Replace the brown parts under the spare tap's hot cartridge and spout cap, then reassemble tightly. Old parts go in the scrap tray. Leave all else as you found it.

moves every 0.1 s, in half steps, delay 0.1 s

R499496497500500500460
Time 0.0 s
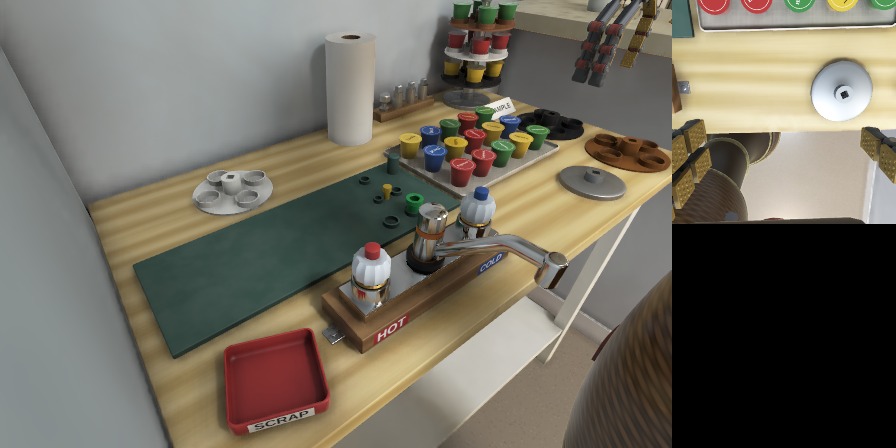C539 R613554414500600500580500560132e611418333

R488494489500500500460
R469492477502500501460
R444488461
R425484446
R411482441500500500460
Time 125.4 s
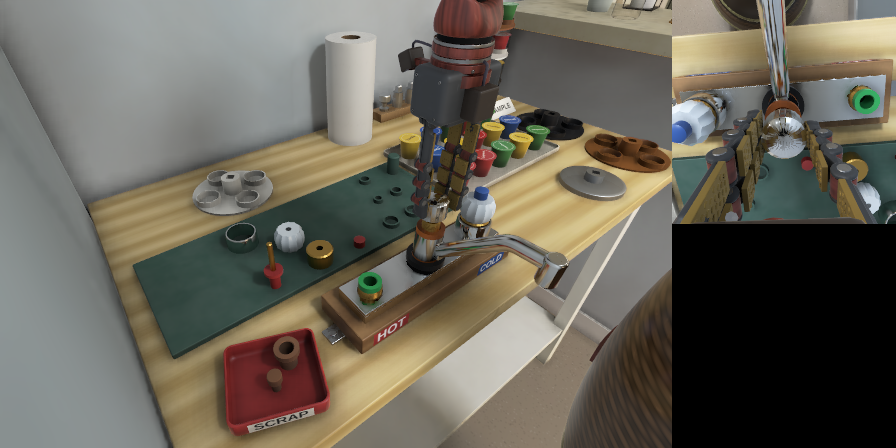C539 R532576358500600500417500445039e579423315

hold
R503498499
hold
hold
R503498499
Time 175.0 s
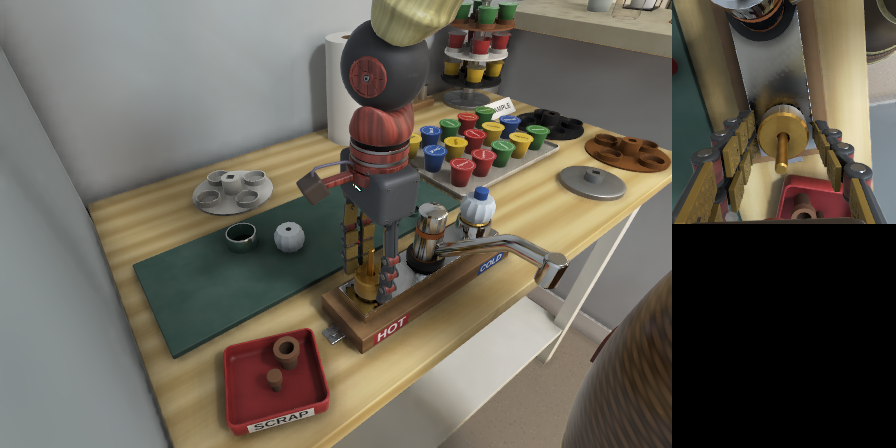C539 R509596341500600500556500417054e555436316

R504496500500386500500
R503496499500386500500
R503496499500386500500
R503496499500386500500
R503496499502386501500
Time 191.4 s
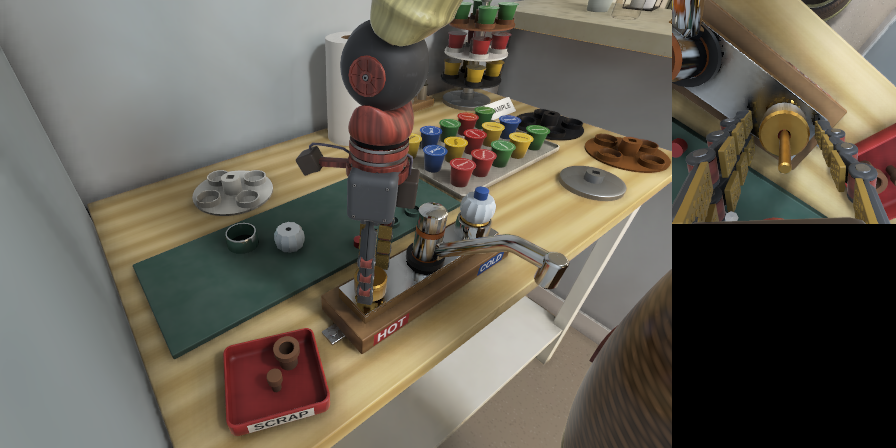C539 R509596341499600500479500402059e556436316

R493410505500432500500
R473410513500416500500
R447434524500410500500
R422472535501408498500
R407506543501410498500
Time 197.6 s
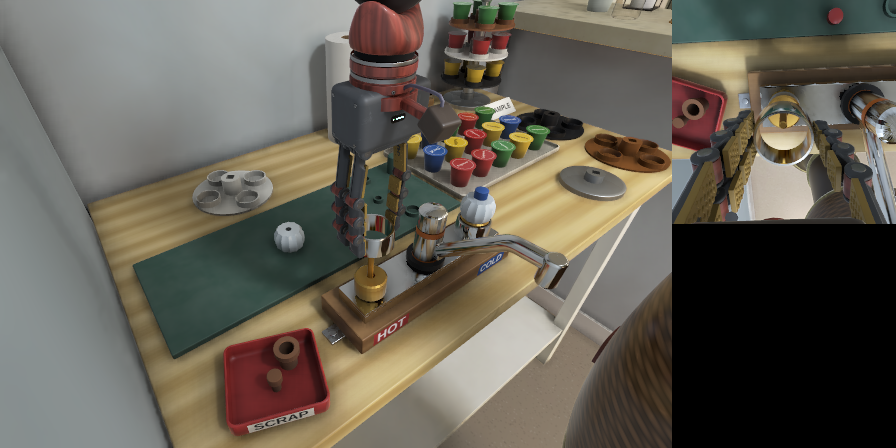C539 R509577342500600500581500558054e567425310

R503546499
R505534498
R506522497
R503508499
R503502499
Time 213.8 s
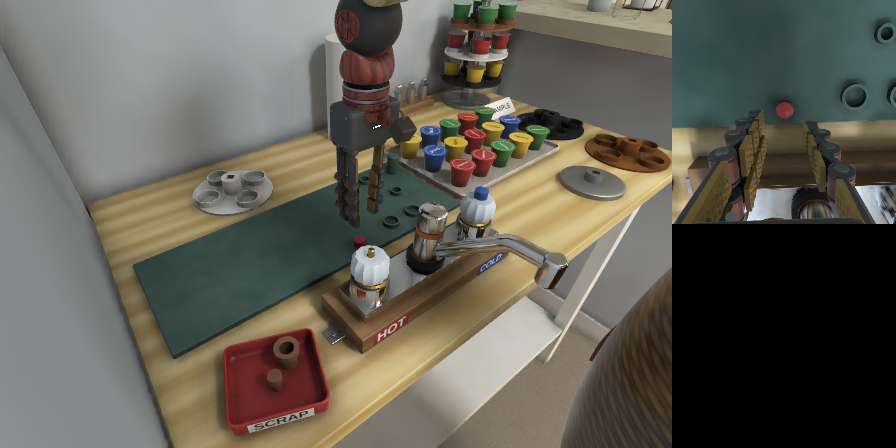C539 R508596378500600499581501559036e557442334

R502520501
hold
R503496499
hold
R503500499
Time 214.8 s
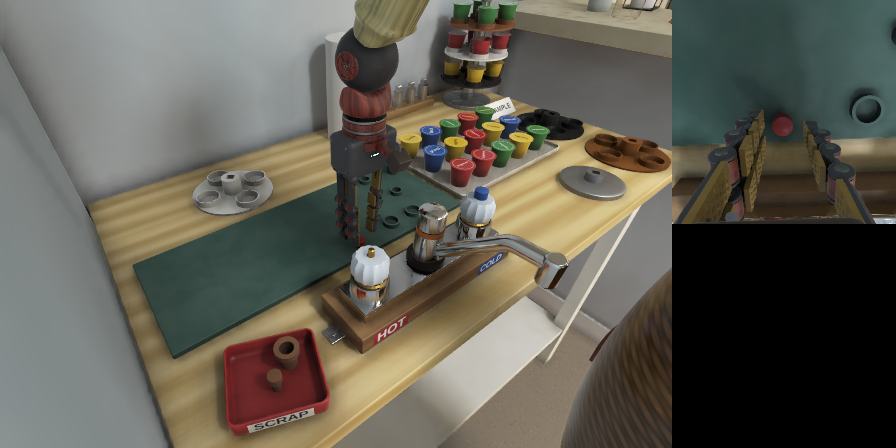C539 R508607378500600500581500559036e552450339

R504518497
R503508499
R503500499
hold
R503496499500500500471
hold
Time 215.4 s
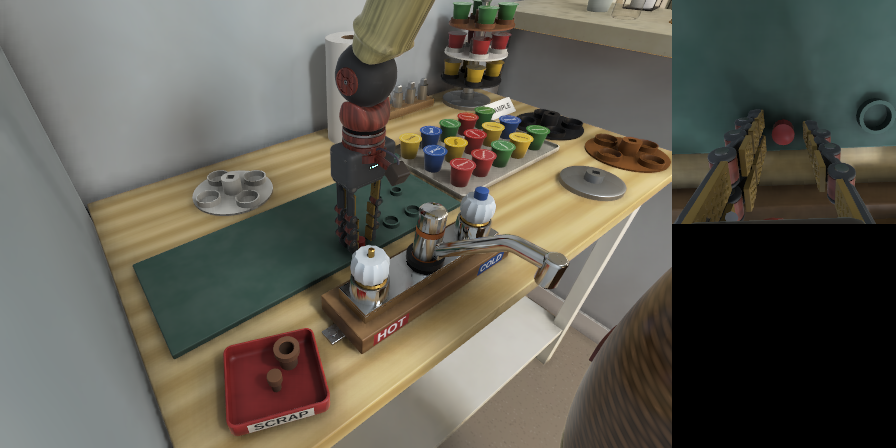C539 R508610378500600500581500559036e551452340

hold
hold
hold
hold
hold
hold
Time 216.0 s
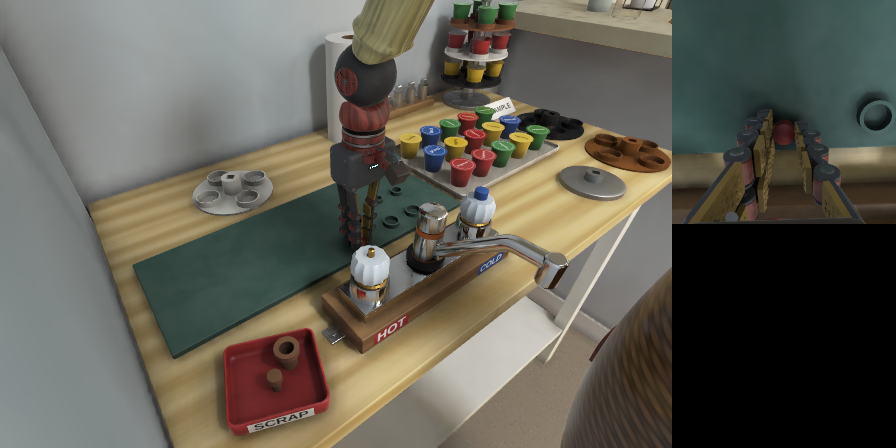C539 R508610378500600500581500559020e551452340

hold
hold
hold
hold
hold
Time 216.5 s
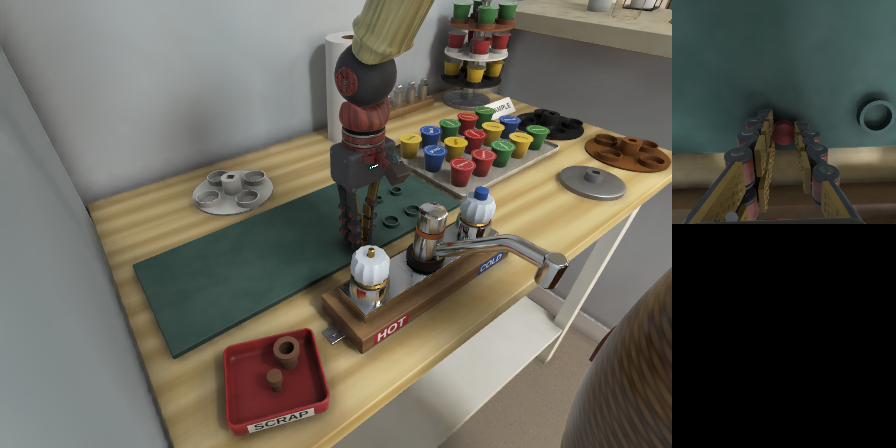C539 R508610378500600500581500559019e551452340

hold
R503480499
R504460497
R504434493
R504418484
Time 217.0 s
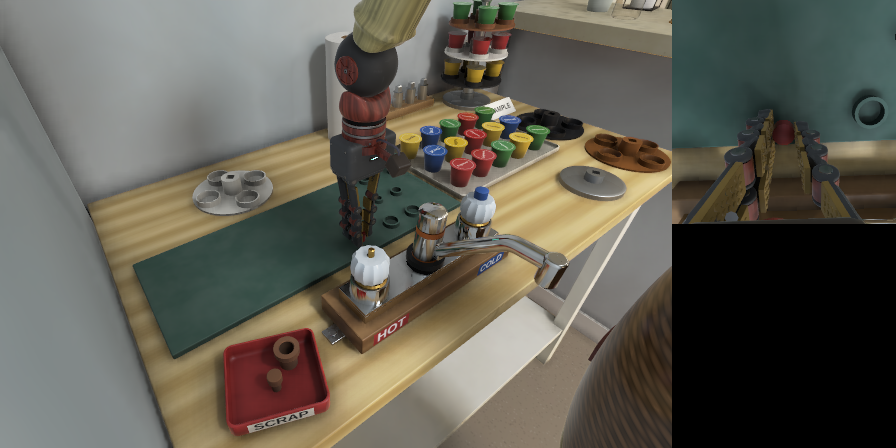C539 R508605378500600500581500559018e552449338

R505410469
R505412453
R505424435
R504438420
R505452410
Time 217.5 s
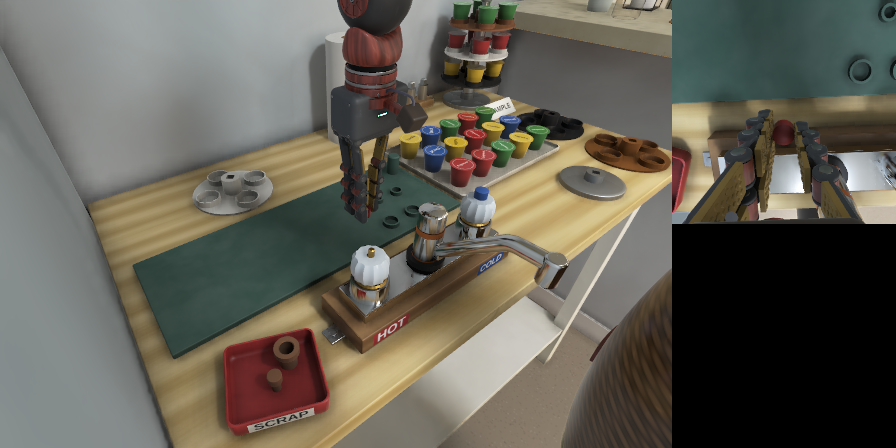C539 R508584366499600501581500559018e561434326

R507460406
R509472412
R508480422
R506494446
R504506468
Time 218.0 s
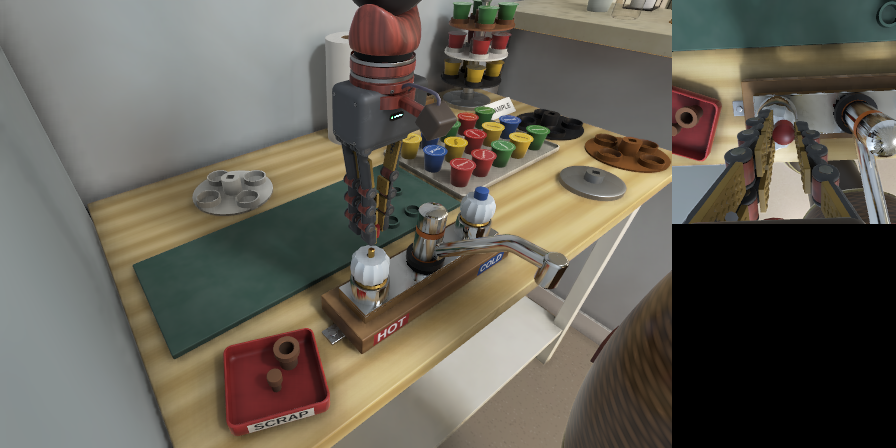C539 R509576344500600501581500559018e567426312

R503508486
hold
hold
hold
hold
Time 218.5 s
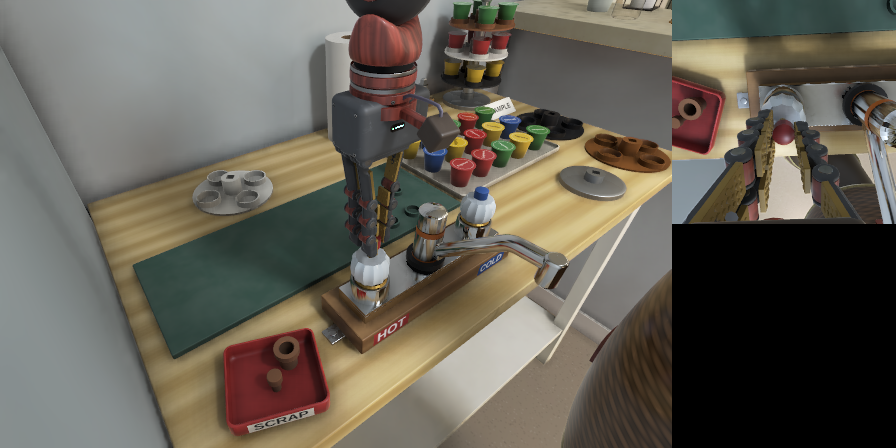C539 R509578341500600500581500559018e567426310

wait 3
R503496499
hold
hold
R503500499
R503504499
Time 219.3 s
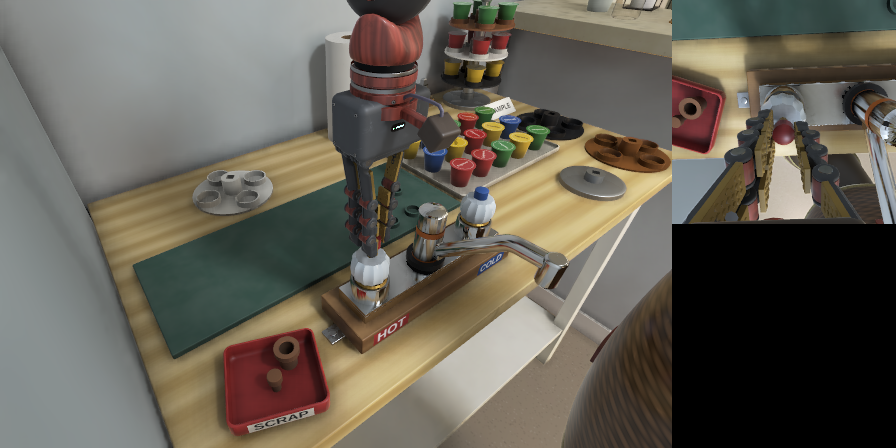C539 R509578341500600500581500559018e567426310

R503508499
R503508499
R503508499
R503508499
R503508499
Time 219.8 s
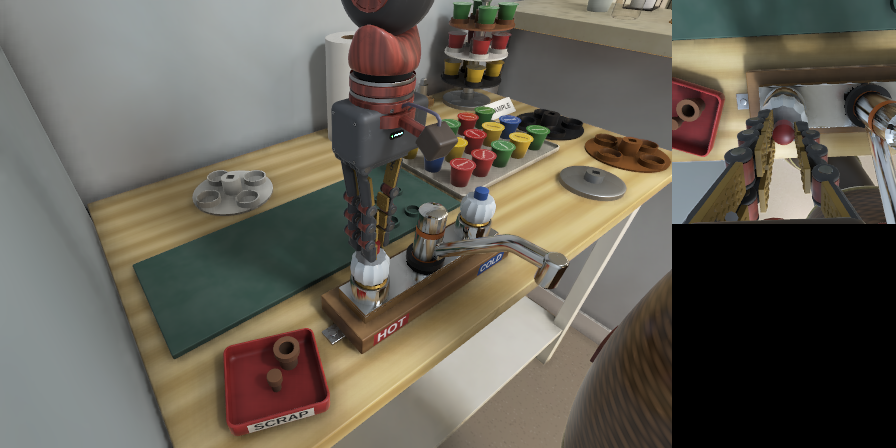C539 R509580341500600500581500559018e565427311

R503506499
R504506500
R504510500
R504514500
R503518499
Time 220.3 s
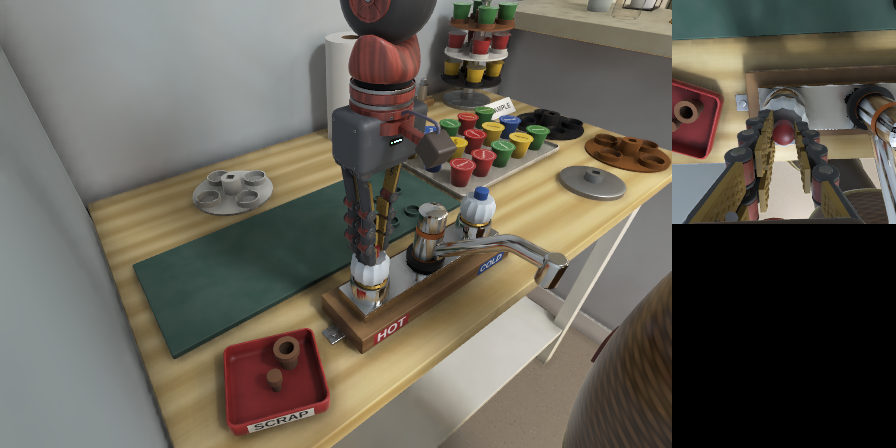C539 R509582341499600500581500559018e564428312

R504520497
hold
R505520498
hold
hold
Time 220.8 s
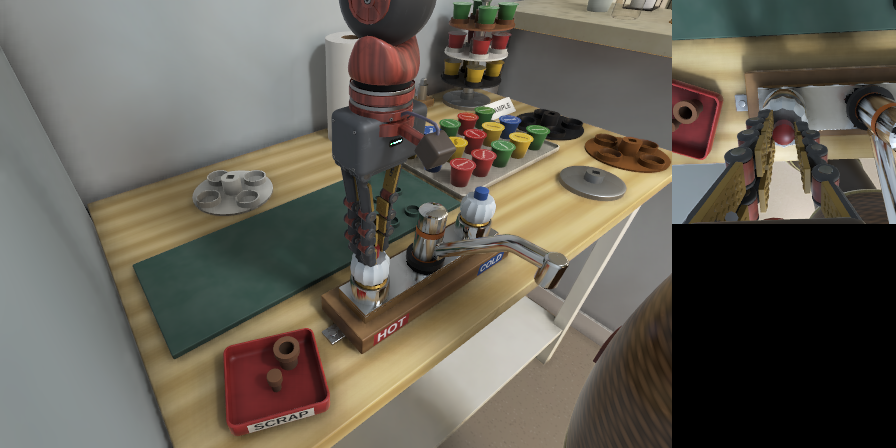C539 R509582341500600500581500559018e563428312

R504508497
R504500497500500500515
R504498497
hold
hold
hold
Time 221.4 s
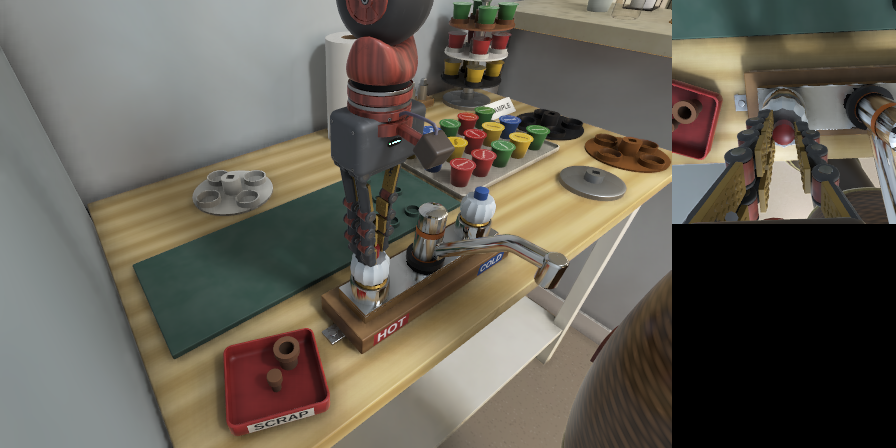C539 R509582341500600500581499559019e564428311

hold
hold
hold
R504492500499500502540
R504476500499500502540
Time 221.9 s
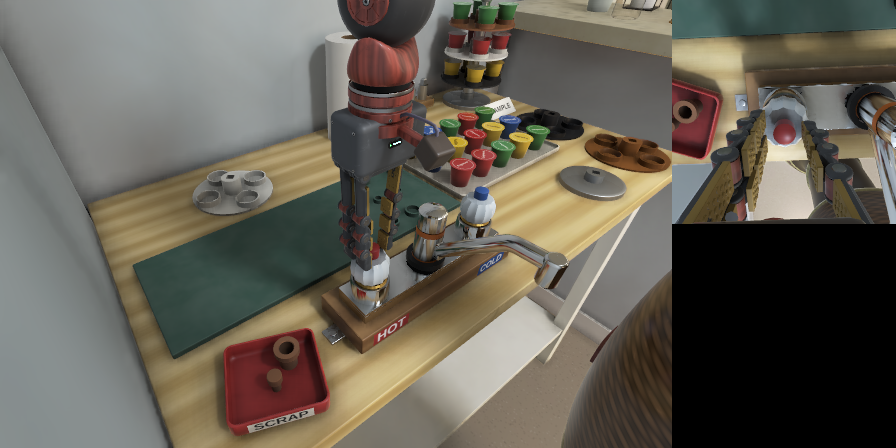C539 R509582341500600500581500559034e564428311

R503454499500500500540
R503426499500500500536
R503408499
R504402500
R504410500
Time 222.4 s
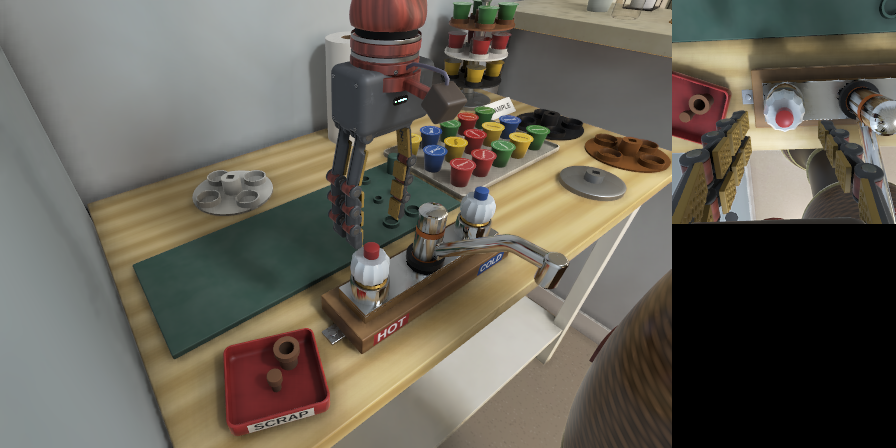C539 R509568341499600500581501559070e573422307

R502432501
R502454501
R502476501
hold
hold
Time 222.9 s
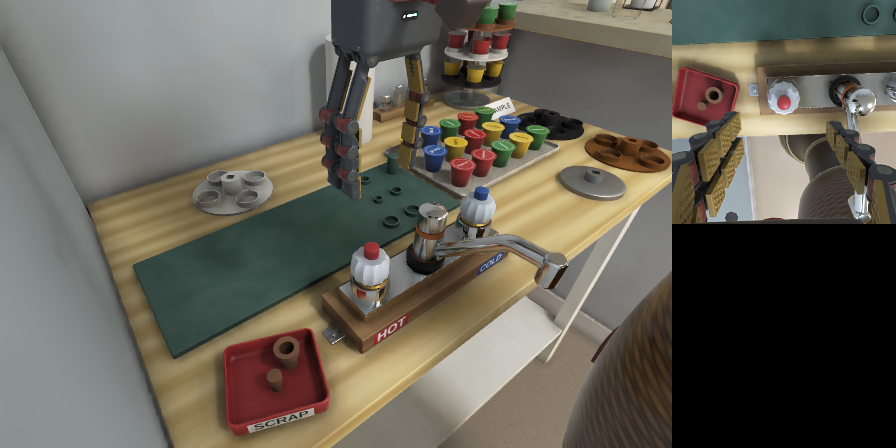C539 R509553341499600500581501559080e581416303

hold
hold
hold
hold
hold
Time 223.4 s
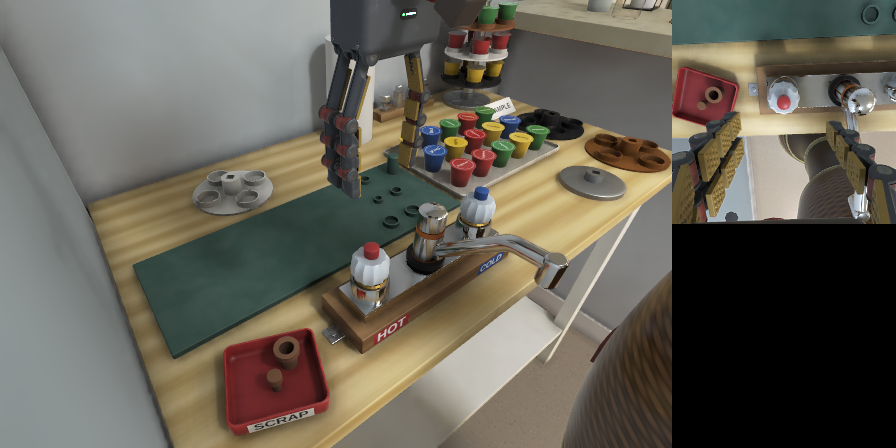C539 R509553341500600500581500559080e581416303

hold
hold
hold
hold
hold
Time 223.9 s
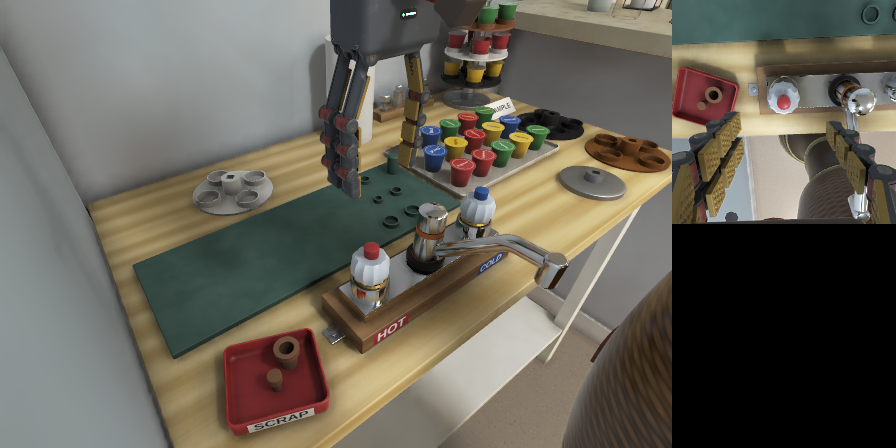C539 R509553341500600500581500559080e581416303

done
